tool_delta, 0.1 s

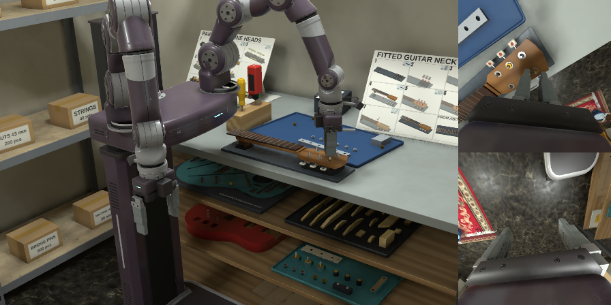R -204 681 1225, 0 100 0, 64 0 77, 94. L 272 679 1609, 1 100 -1, 5 -1 -100, 20. Base. Camera 767, -2 39 92, 100 5 0

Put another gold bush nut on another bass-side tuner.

R500500500500500500500 L500501494500500500500 B500500500
